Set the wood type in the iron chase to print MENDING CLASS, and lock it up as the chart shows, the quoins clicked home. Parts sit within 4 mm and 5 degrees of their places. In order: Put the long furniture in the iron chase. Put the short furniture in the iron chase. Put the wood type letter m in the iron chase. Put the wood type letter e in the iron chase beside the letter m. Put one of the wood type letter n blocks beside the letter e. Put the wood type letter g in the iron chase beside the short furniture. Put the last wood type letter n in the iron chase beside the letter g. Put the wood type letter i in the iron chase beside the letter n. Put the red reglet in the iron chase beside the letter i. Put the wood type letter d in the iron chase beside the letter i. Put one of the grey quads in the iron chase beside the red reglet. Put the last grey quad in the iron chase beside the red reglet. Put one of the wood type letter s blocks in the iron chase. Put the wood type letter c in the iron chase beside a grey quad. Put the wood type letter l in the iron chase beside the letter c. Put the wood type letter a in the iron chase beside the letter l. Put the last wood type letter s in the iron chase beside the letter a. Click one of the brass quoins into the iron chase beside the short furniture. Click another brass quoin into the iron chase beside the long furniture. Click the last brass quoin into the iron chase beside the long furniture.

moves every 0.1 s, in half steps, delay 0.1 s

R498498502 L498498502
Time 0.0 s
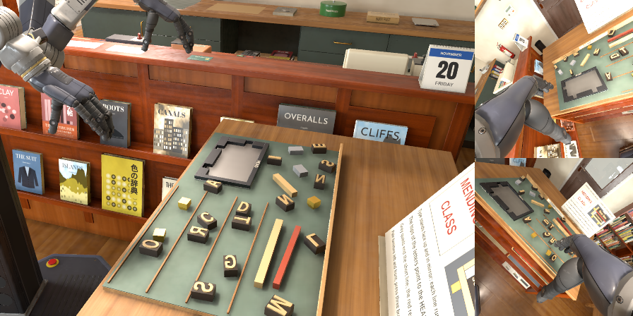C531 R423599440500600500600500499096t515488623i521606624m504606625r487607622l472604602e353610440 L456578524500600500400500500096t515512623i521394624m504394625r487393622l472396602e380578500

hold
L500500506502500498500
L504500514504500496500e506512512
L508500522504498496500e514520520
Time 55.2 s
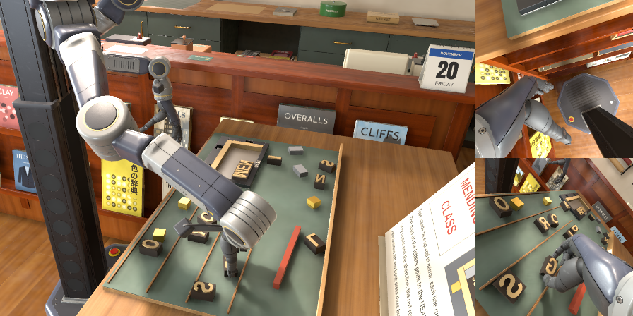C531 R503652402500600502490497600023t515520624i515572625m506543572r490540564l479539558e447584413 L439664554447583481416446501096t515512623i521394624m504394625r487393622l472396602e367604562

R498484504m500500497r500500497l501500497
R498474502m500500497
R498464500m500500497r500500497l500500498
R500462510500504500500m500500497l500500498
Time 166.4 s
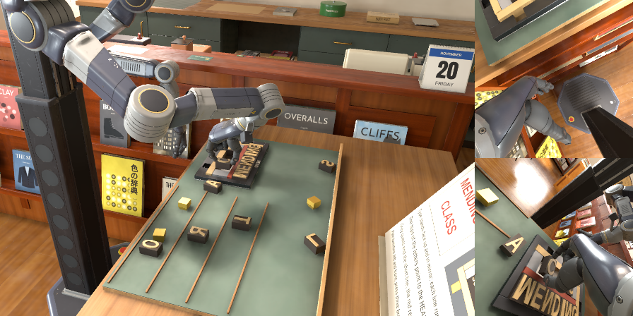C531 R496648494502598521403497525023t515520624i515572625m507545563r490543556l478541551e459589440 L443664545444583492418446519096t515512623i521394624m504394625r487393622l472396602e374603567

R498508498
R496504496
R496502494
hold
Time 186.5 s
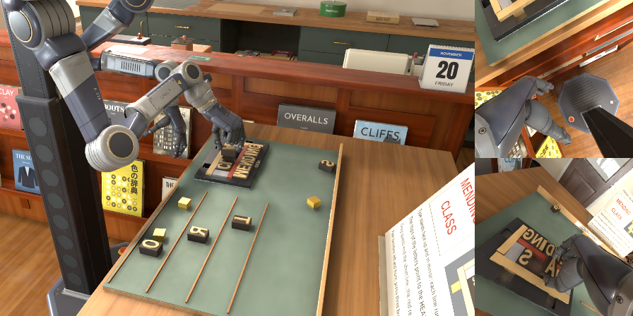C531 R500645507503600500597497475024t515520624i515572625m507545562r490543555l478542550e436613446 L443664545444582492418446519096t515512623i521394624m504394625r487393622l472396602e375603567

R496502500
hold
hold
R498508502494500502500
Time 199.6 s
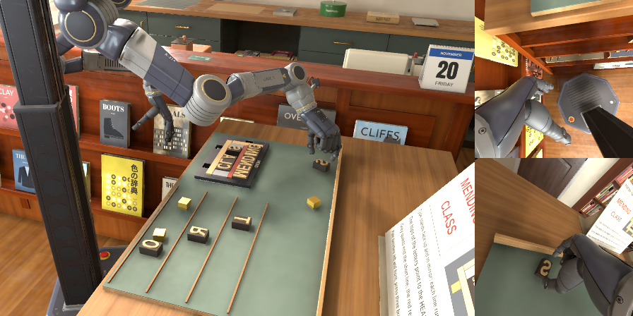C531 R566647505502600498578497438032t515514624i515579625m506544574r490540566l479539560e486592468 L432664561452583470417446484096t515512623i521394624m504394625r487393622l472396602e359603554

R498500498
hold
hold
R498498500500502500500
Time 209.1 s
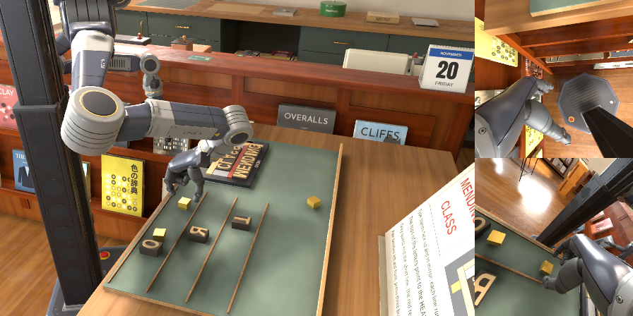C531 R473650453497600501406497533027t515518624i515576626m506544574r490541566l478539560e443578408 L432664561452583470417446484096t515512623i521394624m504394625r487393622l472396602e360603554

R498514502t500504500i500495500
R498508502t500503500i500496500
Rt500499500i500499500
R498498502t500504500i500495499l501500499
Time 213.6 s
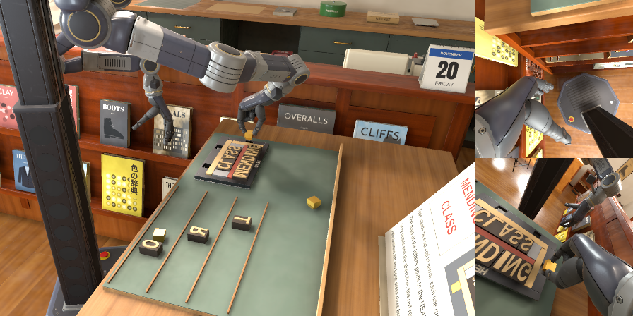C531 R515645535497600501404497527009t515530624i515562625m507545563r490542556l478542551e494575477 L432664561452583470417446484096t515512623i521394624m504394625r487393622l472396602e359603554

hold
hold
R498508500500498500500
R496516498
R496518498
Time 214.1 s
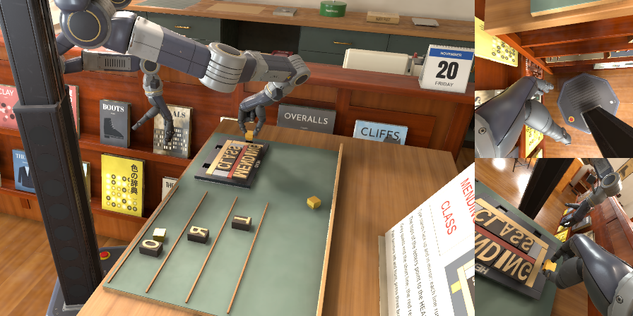C531 R515646535497600501403497526009t515530624i515562625m507545563r490542556l478542551e494576478 L432664561452583470417446484096t515512623i521394624m504394625r487393622l472396602e359603554

R498516500
R498514500
R498514498
R498514498
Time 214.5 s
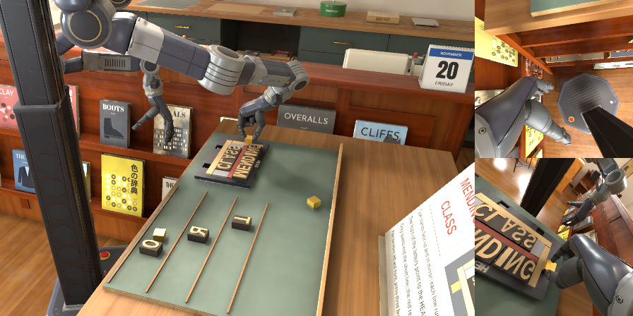C531 R515650535497600501403497526009t515530624i515562625m507545563r490542556l478542551e493578479 L432664561452583470417446484096t515512623i521394624m504394625r487393622l472396602e359603554

R498514500
R498516500
R498522500
R498524500
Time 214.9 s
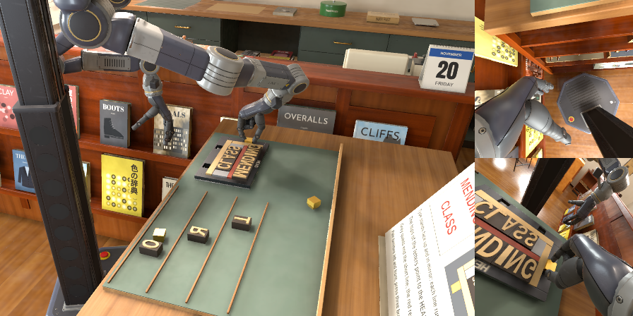C531 R514651535497600501403497526008t515530624i515562625m507545563r490542556l478542551e493579480 L431664561452583470417446484096t515512623i521394624m504394625r487393622l472396602e359603554

R498524500498500500500
hold
hold
R498514498
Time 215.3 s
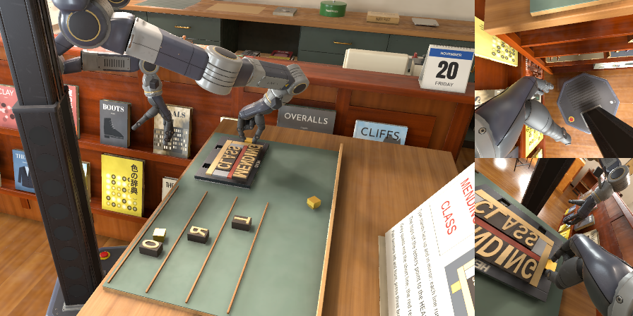C531 R514651535497600500403497526008t516530624i515562625m507545563r490542556l478542551e493579481 L431664561452583470417446484096t515512623i521394624m504394625r487393622l472396602e360603554

R498506498
R498500500
R498496500
hold
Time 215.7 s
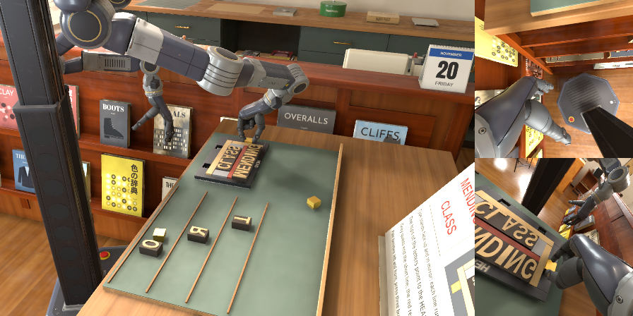C531 R514651535497600500403497526009t515530624i515562625m507545563r490542556l478542551e493579480 L432664561452583470417446484096t515512623i521394624m504394625r487393622l472396602e360603554

hold
Rt502526490i505473488
R498500500t501509497i502490497
Rt500499500i500501500
Rt500498500i499502500
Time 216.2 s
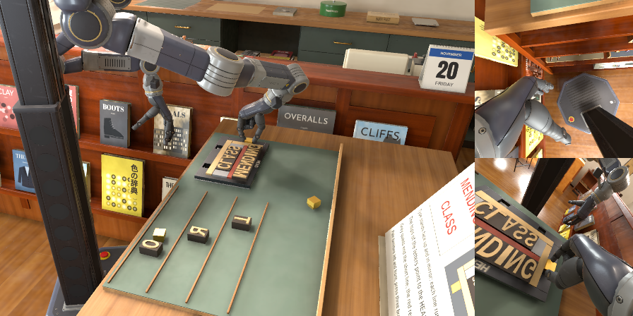C531 R514651535497600500403497526010t516529624i516564625m507545563r490542556l478542551e493579480 L432664561452583470417446484096t515512623i521394624m504394625r487393622l472396602e359603554

Rt500497500i499503500
R498498500t500497500i500504500
R498496500t500495500i500506500m500498503r500500503l500499504
R498492500i500504500m500499504r500499504l500499503
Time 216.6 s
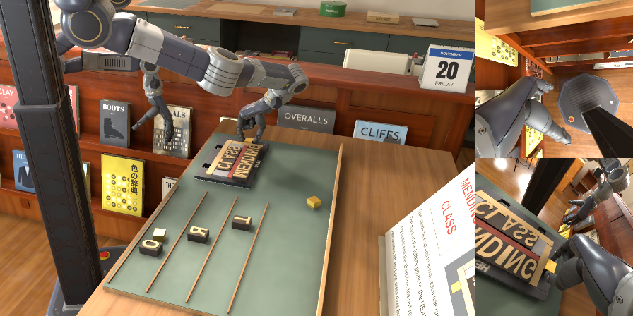C531 R515651535497600500403497526016t515525624i515568626m507545563r490542556l478541551e493579480 L432664561452583470417446484096t515512623i521394624m504394625r487393622l472396602e359603554

R498484498m500500506r500498507l501498506
R496476496m499500506r500500504l500500503e508484488
R490474482t500500501m499500506r500500504l500500503
R483476462500498500500m500500502r500500502l500500502
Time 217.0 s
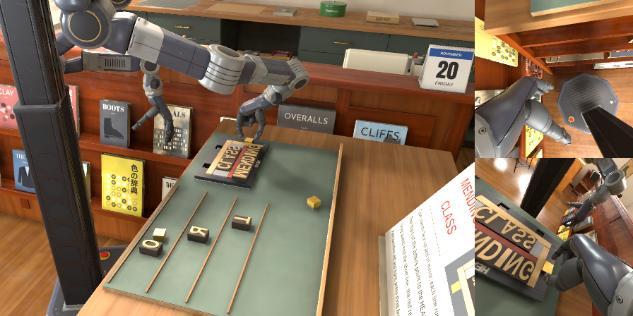C531 R514646533497600500403497526020t515523624i515571626m506544571r490541563l478540556e494576476 L432664561452583470417446484096t515512623i521394624m504394625r487393622l472396602e359603554

R469482430500496500500m500500502
R454488401500494500500m500500502r500500502
R446492385500494500500r500500502l500500501e470504376
R444492383500492500500m500500502e460498383
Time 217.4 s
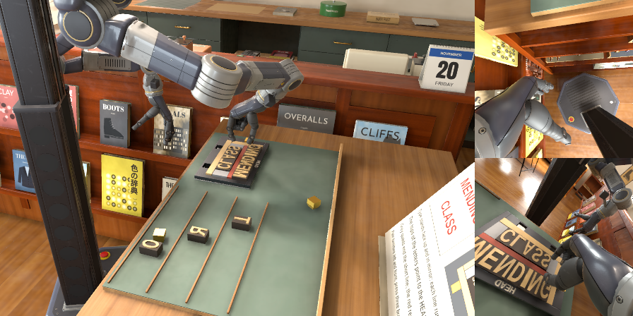C531 R505644514498600500402498522019t515523625i515571626m506543573r490541565l478540558e490577452 L432664561452582470417446484096t515512623i521394624m504394625r487393622l472396602e359603554

R444492383500492502500r500499501e450498391
R444494383500494502500l501499501e442496397
R444498381500494502500e434492403
R444498381500492502500e429488411
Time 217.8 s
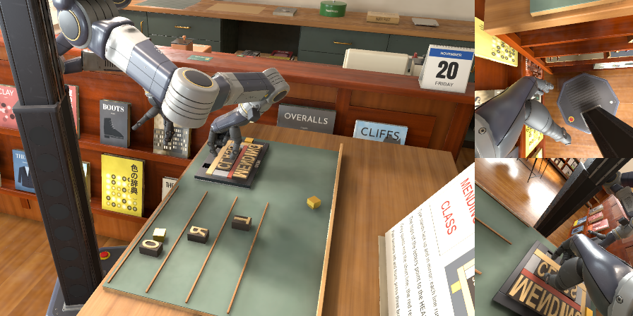C531 R493642488498600501401498517019t515523625i515571626m506543574r490540566l479539559e477576428 L432664561452582470417446484096t515512623i521394624m504394625r487393622l472396602e359603554

R444498381498492502500e423486419
R444500383498494500500e417484427
R446502383500494500500e413476433
R446504381500492502500e413472443
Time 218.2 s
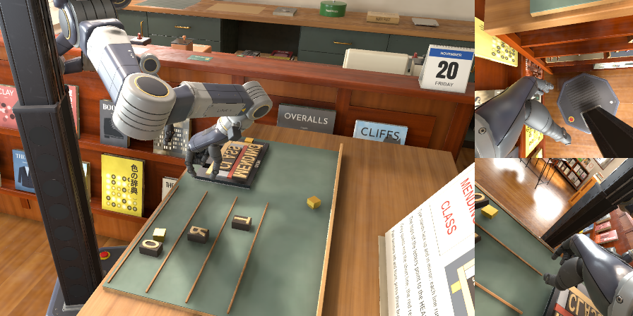C531 R481643462498600501401498512019t515523625i515571626m506543574r490540566l479539560e458572411 L432664561452583470417446484096t515512623i521394624m504394625r487393622l472396602e360603554

R444504383498492502500e413472453
R444506383498492500500e413468461
R446508385498494500500e416466469
R450510395498494500500e428470479
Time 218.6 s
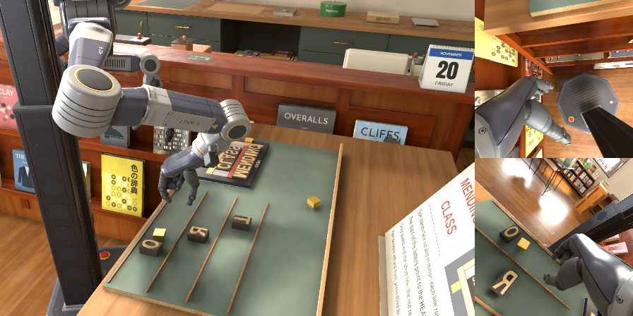C531 R469644436498600501400497507019t515523625i515571626m506543574r490540566l479539559e438565402 L432664561452583470417446484096t515512623i521394624m504394625r487393622l472396602e360603554

R463514423
R477516452500496502500
R492510480
R498504496498500500500
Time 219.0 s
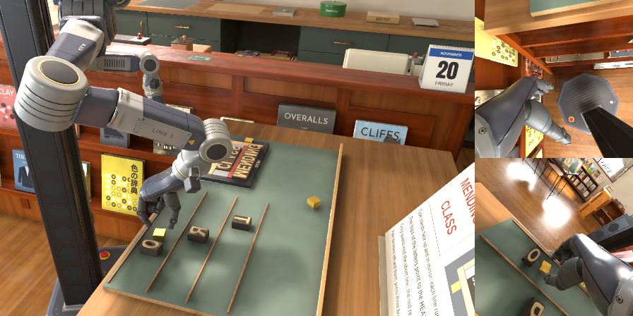C531 R463647424497600501400497504019t515523625i515571626m506543574r490540566l479539560e430563401 L432664561452583470417446484096t515512623i521394624m504394625r487393622l472396602e360603554

hold
hold
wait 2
R500498502
R500498504
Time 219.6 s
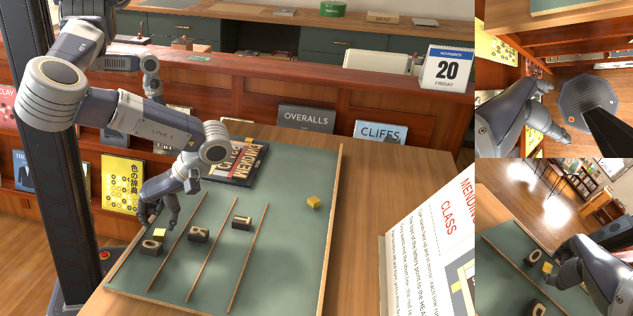C531 R463647424497600500400497504019t515523625i515571626m506543574r490540566l479539560e431563401 L432664561452583470417446484096t515512623i521394624m504394625r487393622l472396602e360603554

hold
hold
hold
R498510502
R498520502
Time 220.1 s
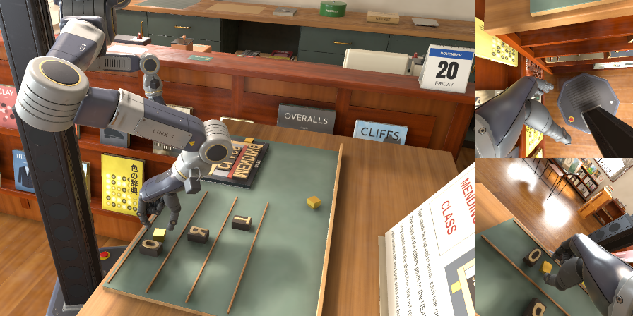C531 R463648424497600500400497504019t515523625i515571626m506543574r490540566l479539559e431564401 L432664561452583470417446484096t515512623i521394624m504394625r487393622l472396602e360603554

R498520504
R498514502
R498508502
hold
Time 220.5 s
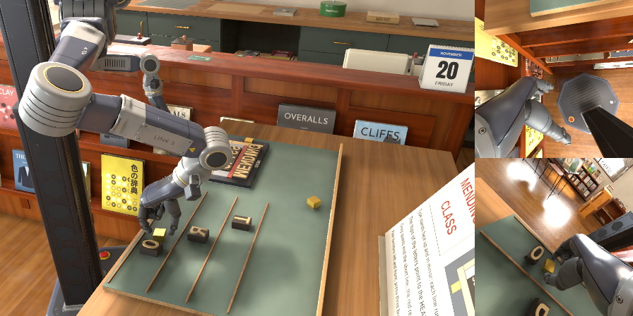C531 R463652424497600500400497504019t515523625i515571626m506543574r490540566l479539560e431566402 L432664561452583470417446484096t515512623i521394624m504394625r487393622l472396602e360603554

R498498502
hold
Rt500506500i500495500
Ri500494500
Rt500506500i500494500
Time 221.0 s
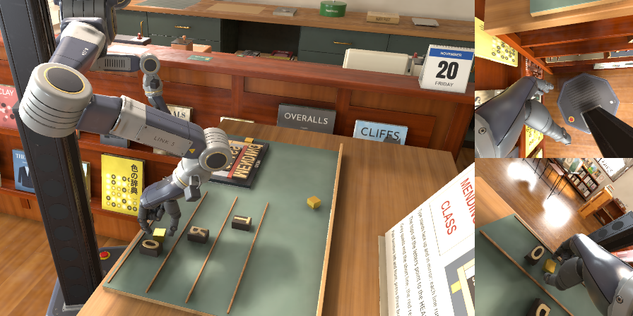C531 R463652424497600500400497504016t515525625i515569626m506543574r490540566l479539560e431566402 L432664561452583470417446484096t515512623i521394624m504394625r487393622l472396602e360603554

R498498500t499506500i500494500
Rt499501500i500494500
Rt500508498i501492498
R498498502t503521492i504479492m500500497r500500497l500500498
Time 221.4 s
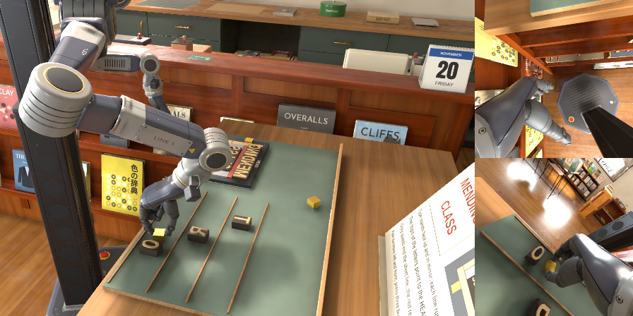C531 R463652424497600500400497504011t515528625i515564626m506543574r490540566l479539560e431566402 L432664561452583470417446484096t515512623i521394624m504394625r487393622l472396602e360603554

Rt504534485i506469485
R500496502t505537483i507467483m500500497l501500497
R500490502t505537483i506466482m500500497r500500497l501501497
R498480502m500500497
